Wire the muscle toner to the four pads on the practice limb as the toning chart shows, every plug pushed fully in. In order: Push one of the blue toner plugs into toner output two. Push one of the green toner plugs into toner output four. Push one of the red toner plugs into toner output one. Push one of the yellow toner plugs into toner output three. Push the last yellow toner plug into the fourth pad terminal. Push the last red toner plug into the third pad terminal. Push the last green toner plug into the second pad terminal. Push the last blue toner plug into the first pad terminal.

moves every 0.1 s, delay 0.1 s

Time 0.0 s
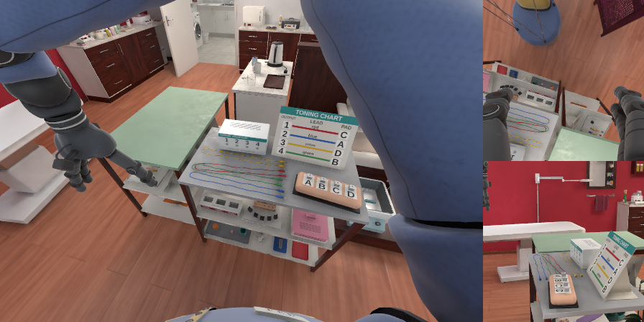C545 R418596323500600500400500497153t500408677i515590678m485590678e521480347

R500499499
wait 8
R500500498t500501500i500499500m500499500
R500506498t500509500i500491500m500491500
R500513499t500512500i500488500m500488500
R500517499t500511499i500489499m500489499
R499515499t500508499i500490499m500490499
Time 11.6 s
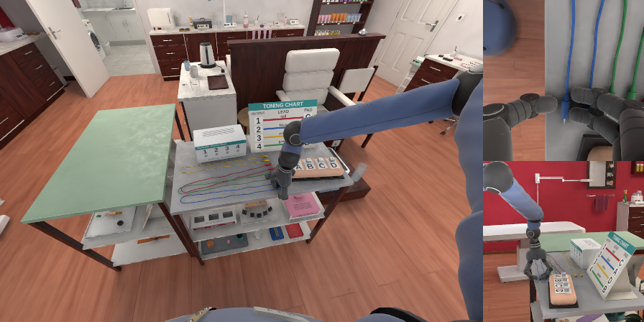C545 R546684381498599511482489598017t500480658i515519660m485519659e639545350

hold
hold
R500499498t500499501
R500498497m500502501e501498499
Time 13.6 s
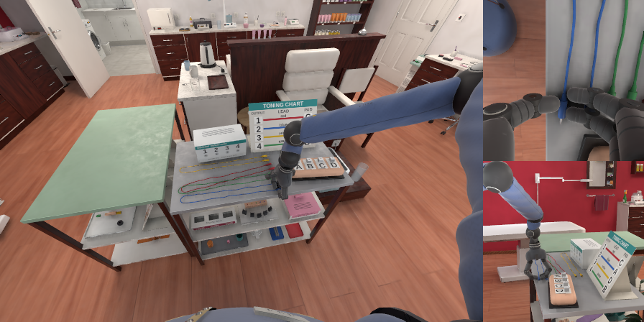C545 R546684381498599511482489598007t500484658i515513660m485513660e639544350

Rt500501500i500495500m500496501
Rt500501499i500499499m500499500
Rt500503498i500497498m500498499
R499501499499499500500t500504498
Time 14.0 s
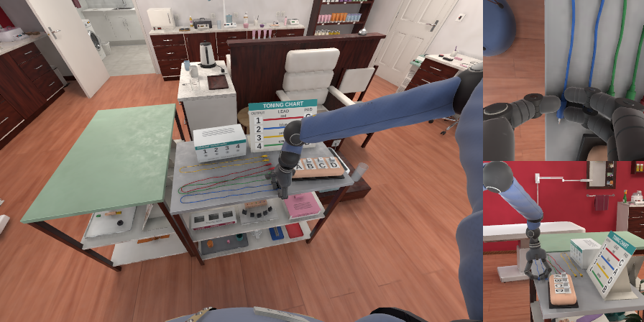C545 R546684381498599511482489598004t500485658i515511660m485511659e639544350

R499496499499497500500i500497499
R498489500499493499500
R494477501500482498500e496482501
R486468503500471497500t500504498m500497499e491474504
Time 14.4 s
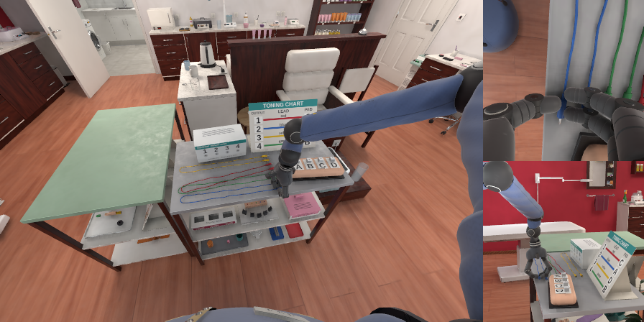C545 R545679381498599510468490594003t500485658i515510660m485512660e638540350

R471465509500471497500e477474512
R457467514499474497500t500505498i500496498m500496499e461477520
R448472517498472497500e453479523
R446478518497468497500t500506497i500495498m500495498e449482523
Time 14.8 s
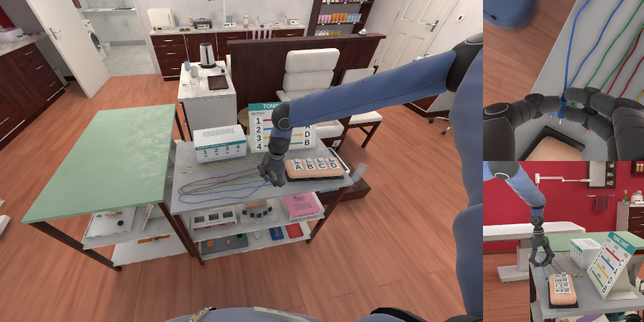C545 R529666386498600509431493572003t500486659i515510660m485512660e623529357

R446485518497466497500e446487522
R446490518498466498500t500507496i500494497m500494497e445491520
R445495518498465498500e444493518
R445498518498465499500e442495516
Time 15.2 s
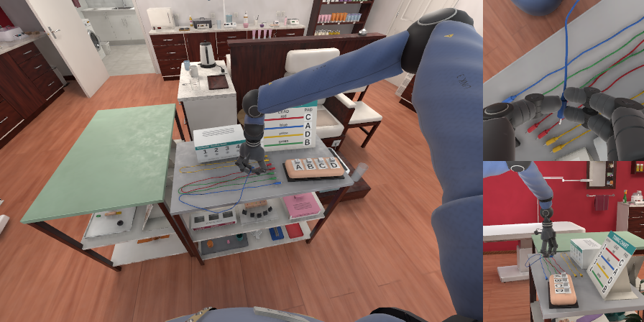C545 R506662394499600504404498529003t500486659i515510660m485511660e599524366

R444502518498465499500t500509495i500493496m500493496
R444503518498466499500
R445507518499470500500e440505509
R448511519499476500500t500510494i500492495m500491495e442510507
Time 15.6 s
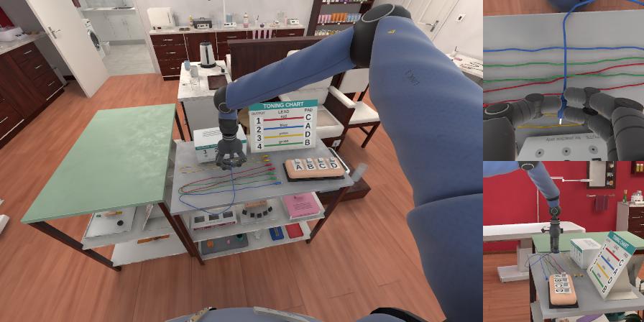C545 R483665402500600499402500480002t500486659i515510660m485512660e572523370

R464517518500486500500e457518506
R482522514e476519504
R495516508
R499505502
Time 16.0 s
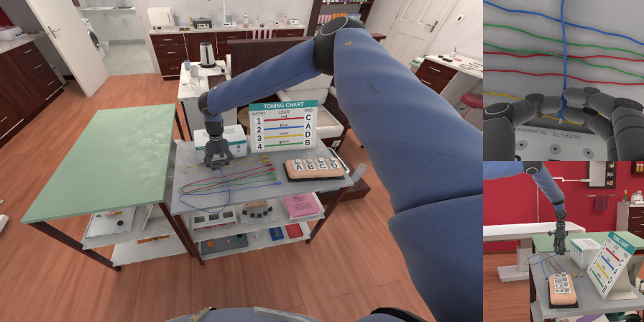C545 R473673408501600498405500468002t500486659i515510660m485512660e559529372

R500499499501500501500
hold
hold
hold
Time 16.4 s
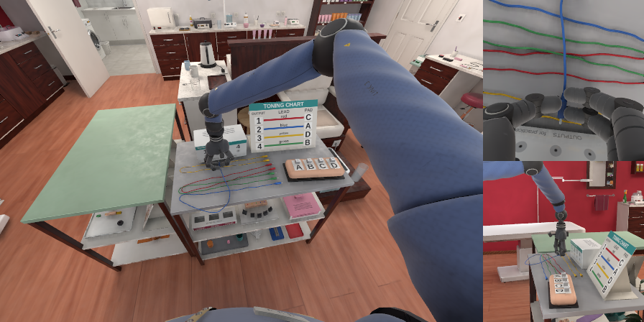C545 R473673408500600499405500467002t500486659i515510660m485512660e560530372

hold
hold
R500499499
hold
R500499499
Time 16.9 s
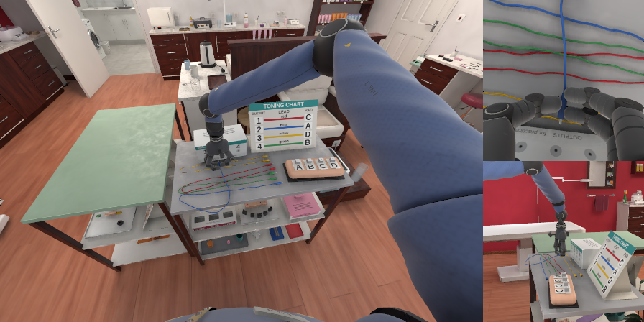C545 R473673408500600499405500467002t500486659i515510660m485512660e560530372

hold
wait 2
R497498507500501500500
R494497516500502500500
R493497521501502500500
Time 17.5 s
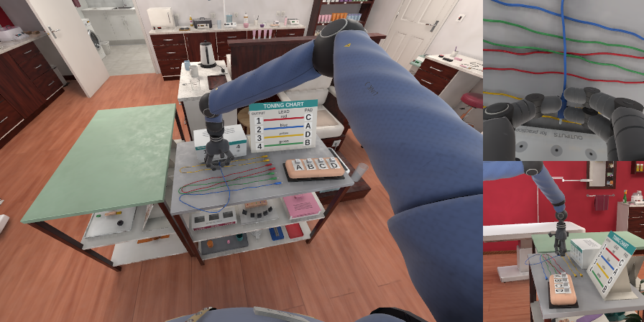C545 R473673411500600499405499468002t500486659i515510660m485512660e558530372

R493498519
R495499512501501499500
hold
hold
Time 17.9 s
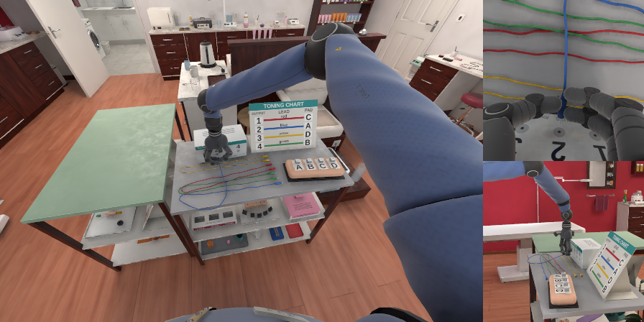C545 R470673417500600500405500470002t500486659i515510660m485512660e555532372

R500498499
hold
hold
hold
hold
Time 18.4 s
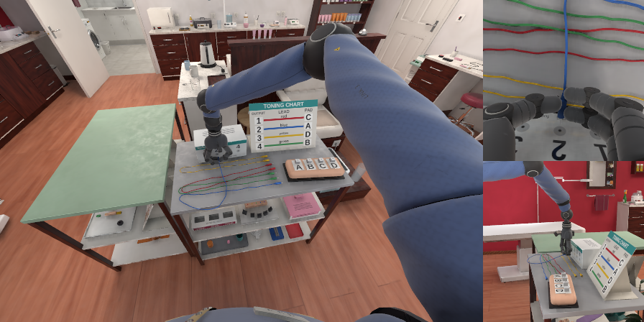C545 R470672417500600500405500470002t500486659i515510660m485512660e555532372

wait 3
R498498501
R497498504500500501500
R497499506
R497499506
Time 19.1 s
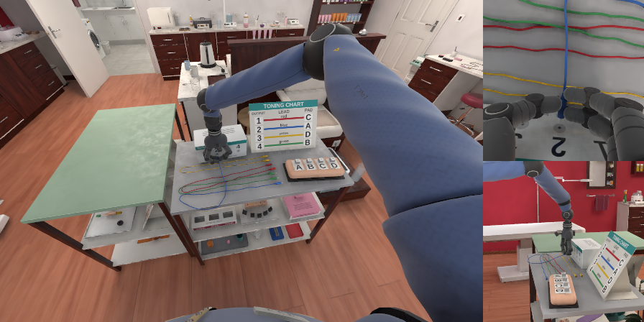C545 R470672419500600500404500470002t500486659i515510660m485512660e555532372

R497499506
R498498505
R498498503
hold
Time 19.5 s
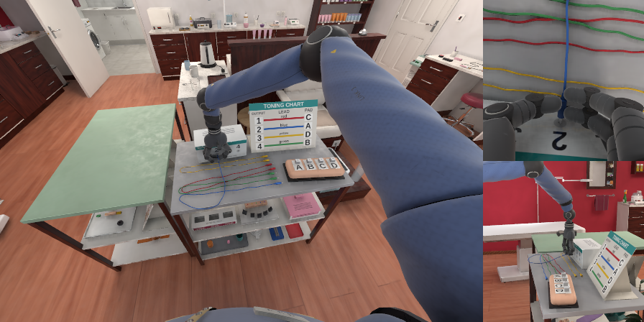C545 R469672421500600500405499470002t500486659i515510660m485511660e553533372

R499498501
hold
hold
R499498502t500512493i500490495m500490495
R498499504t500514491i500488494m500488494
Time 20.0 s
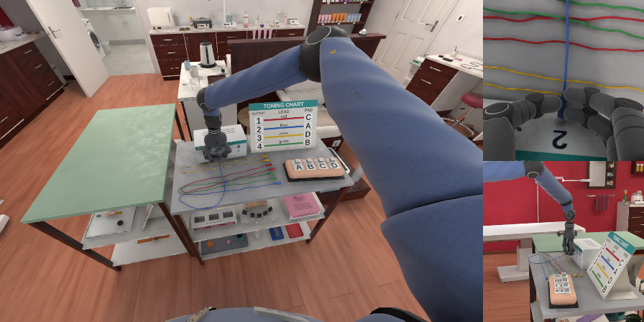C545 R469672422500600500404499470002t500486659i515510660m485511660e553533372

R498498505
R498498506t500515490i500488493m500488493
R497498507e491503500
R497498507e490503500
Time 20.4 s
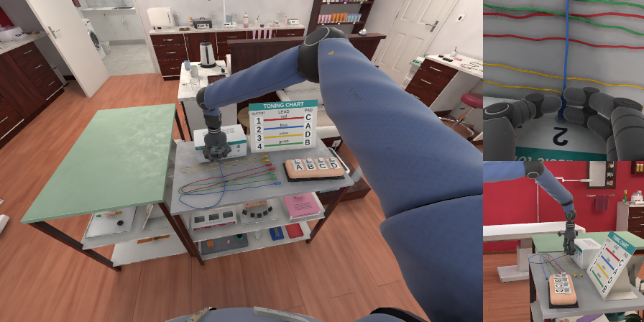C545 R469673424500600500404499470002t500486659i515509661m485511660e551534372

R498498507e492503500
Re495502500
hold
hold
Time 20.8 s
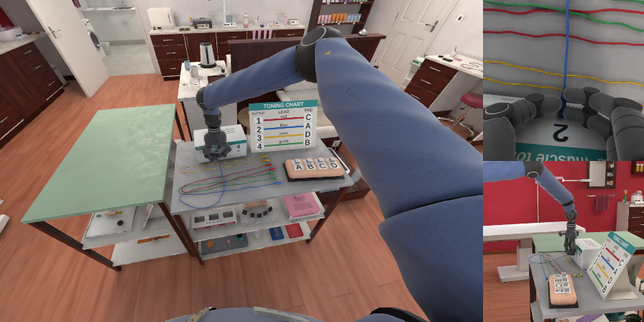C545 R468673425500600500405500470002t500486659i515509660m485511660e550533372

hold
R499498501t500508496i500494497m500494497
R499498500t500499500i500499500m500499500
R499498499t500498500i500501500m500501500
R499497499t500497500i500503500m500503500
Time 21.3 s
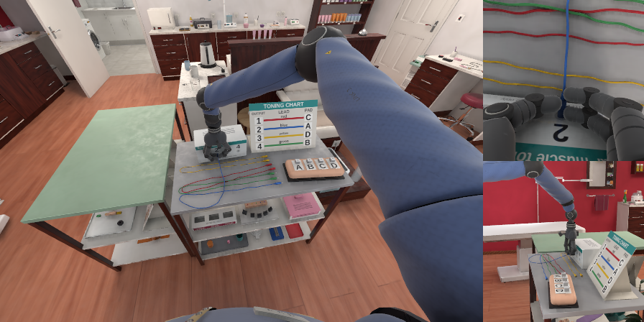C545 R468673424500600500405500470003t500485659i515509661m485511661e551533372

R499491499t500496500i500505500m500504500
R502483498t500493500i500510500m500508500
R516475492t500496500m500508500
R533474484499503500500t500498499
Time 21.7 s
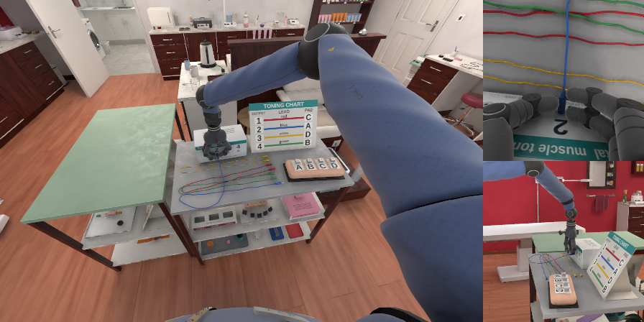C545 R469669424499600500405500470012t500481659i515514661m485515661e552531371

R547481479499514500500m500501499e550487497
R553491476499526500500e556496496
R553497476499534499500m500499500
R551498477499538499500
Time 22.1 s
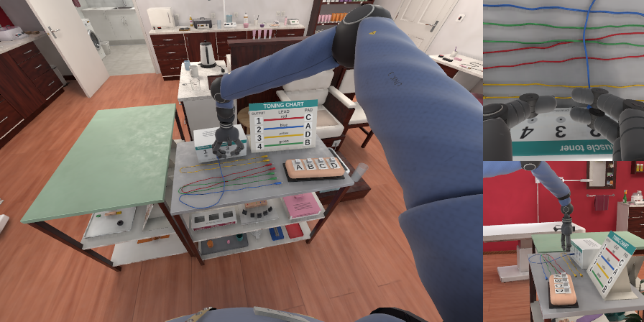C545 R490661416499600500400499496019t500479658i515520661m485520660e580524370

R550498477499539499500e557512491
R551498476499540499500e556510488
R551497476499540500500e555509485
R551498476499539500500e553511483
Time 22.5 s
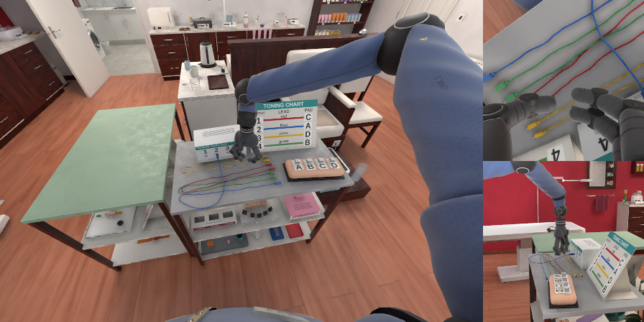C545 R512661406500600500415499553019t500479658i515520661m485520660e605528364

R551497477499539499500e551510481
R551497477499539499500e551509478
R551497477499537500500e552507474
R550499477499533499500
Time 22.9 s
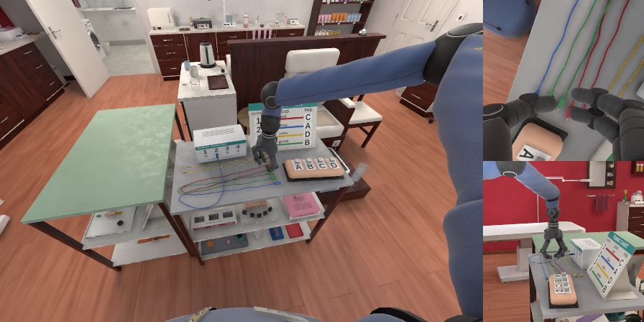C545 R532660398500600500452500588019t500479658i515520661m485520660e623530357

R539506482499521499500
R525514488
R511512494
hold
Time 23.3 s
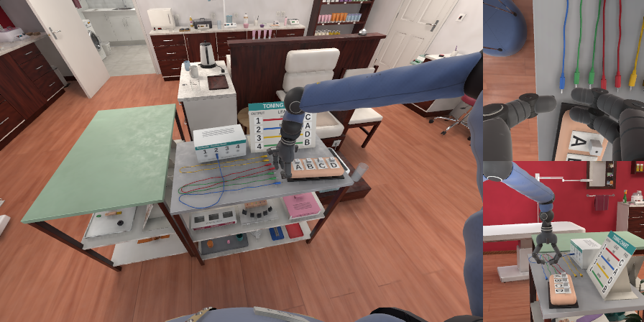C545 R549664391500600500483500598019t500479658i515520661m485520660e639535349

hold
R499499498
hold
hold
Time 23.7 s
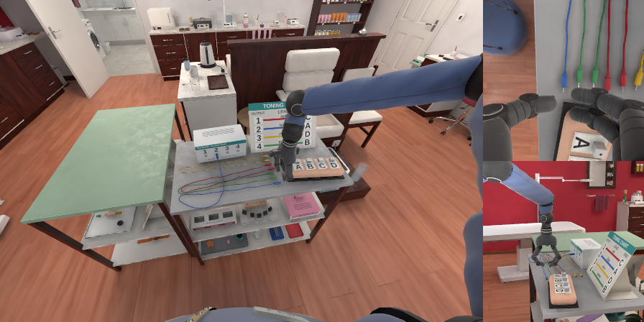C545 R550664391500600500482500598019t500479658i515520661m485520660e639535348

R496507498502501500500
R492517497504501501500
R489526496506500501500e499518503
R488531496507500501500e497519504
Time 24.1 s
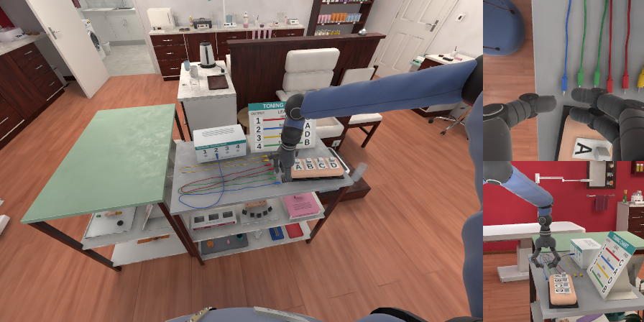C545 R548670390499600503483497599019t500479658i515520661m485520660e639539350

R490530495506500501500e498521503
R493525496504500501500e499519502
R497516498
R499508498
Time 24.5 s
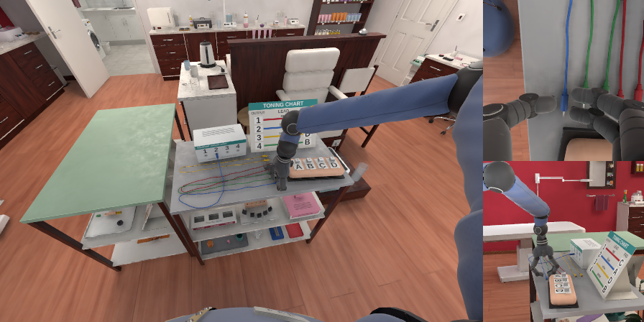C545 R544682389498600510483490598019t500479658i515520661m485520660e637546351

R500503494501500500500
R500500490
R500499489497500500500
R501498489495500499500
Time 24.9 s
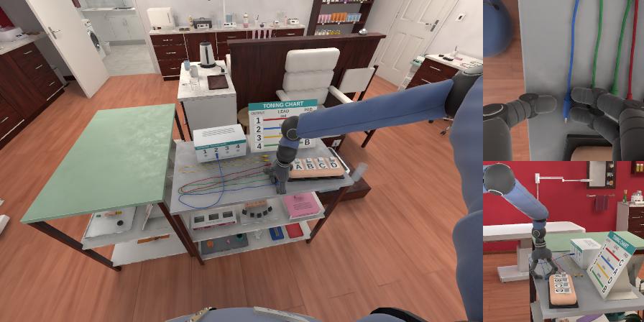C545 R545684386498599510483490598019t500479658i515520660m485520660e638547351

R501498489495500499500
R501499489497500499500
R501499489497500499500
R501499489496500499500
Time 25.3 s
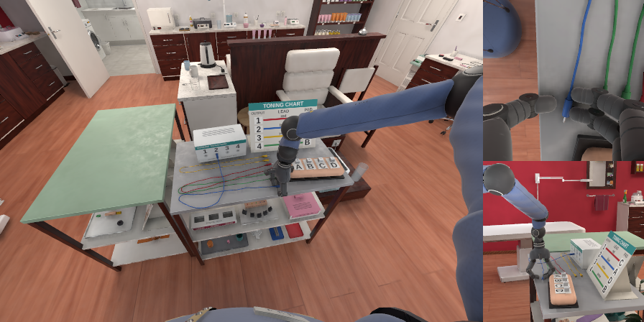C545 R546684382499600504483496598019t500479658i515520660m485520660e638547351

R500499492
R499498496498500500500
R499488500e501492499
R499477505e500484499
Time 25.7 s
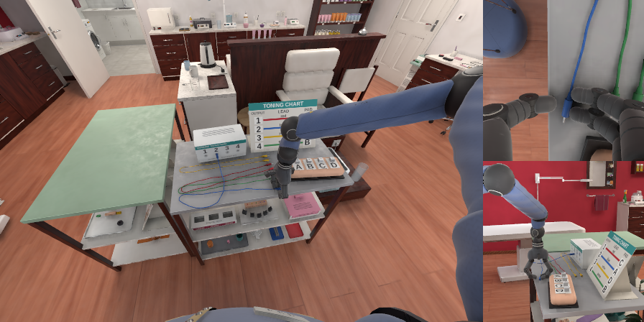C545 R546683380500600500483500599019t500479658i515520660m485520660e638547351

R498472514
R497474522500499500500
R497476527
R498477529500499499500
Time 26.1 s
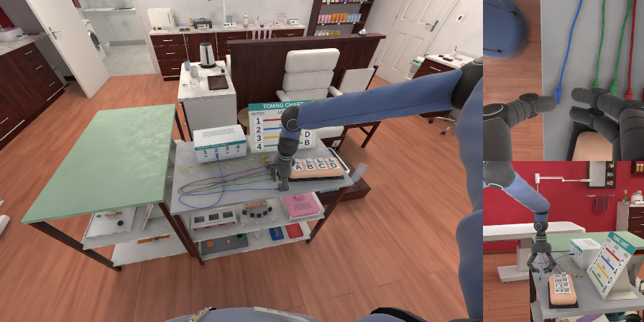C545 R546673387499600500482500598019t500479658i515520660m485520660e636539351

R498479527500499499500
R498482522500499500500e493490503
R498489513
R499494504
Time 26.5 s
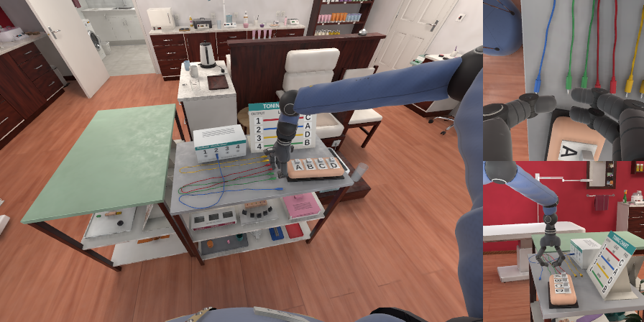C545 R545666397500600500481500598019t500479658i515520660m485520660e634535352

hold
hold
hold
R495507498502499500500
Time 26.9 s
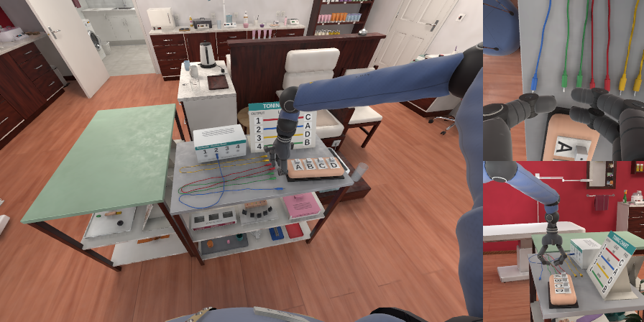C545 R545664398500600500481500598019t500479658i515520660m485520660e633535352

R492517497504499500500
R489527495506500500500
R488532495507500501500e497522504
R490531495506500501500e498520503
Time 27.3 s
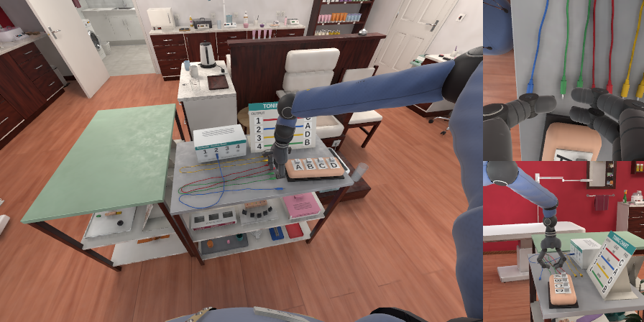C545 R542674397499600506480494598019t500479658i515520660m485520660e632541354

R493525497504500501500e499518502
R496516498
R499508498
R500503497
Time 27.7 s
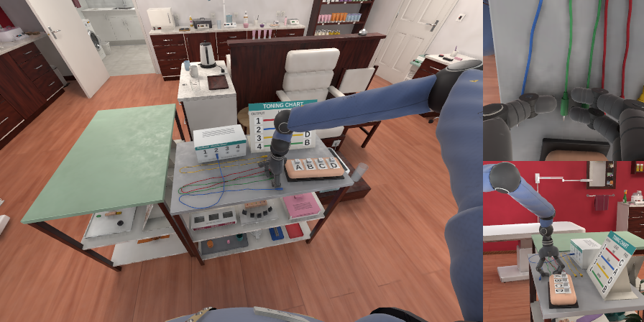C545 R539684396498599510480490597019t500479658i515520660m485520660e631547355

R500500497
R499500497
R499500498
hold
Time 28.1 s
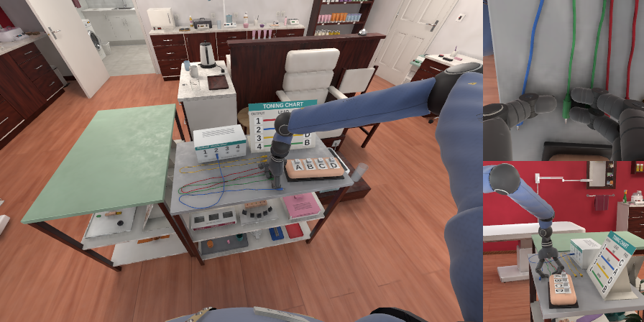C545 R540685396498599510480489597019t500479658i515520660m485520660e631547355

R499500499
hold
Rt500500501
hold
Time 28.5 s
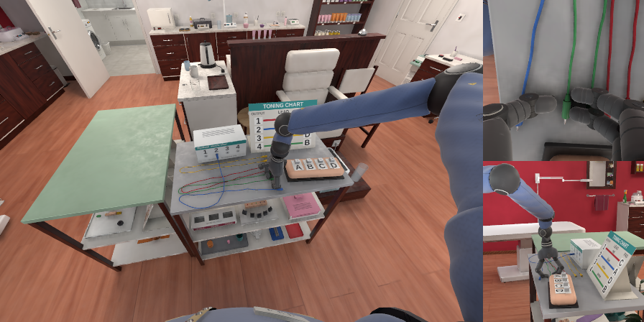C545 R540685396498599511480489597019t500479658i515520660m485520660e631547355

hold
R500499498
R500498497
R500499495
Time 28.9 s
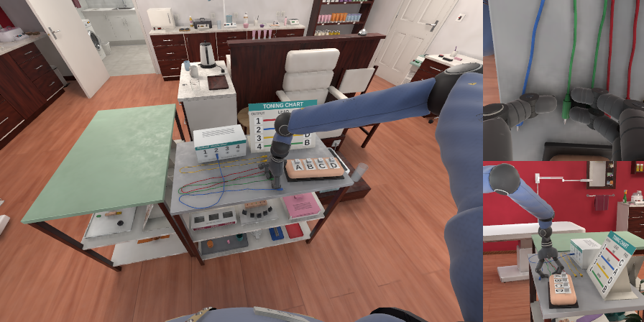C545 R540684395498599510480489597018t500479658i515520660m485520660e632547355

R500499494
hold
R499500498
hold
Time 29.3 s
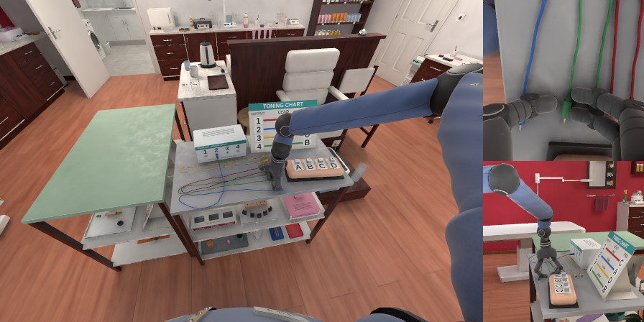C545 R540684394498599510480489597018t500480658i515520660m485520660e632548354

Rt500499501
hold
hold
R498500501t500504501i500494500m500495500
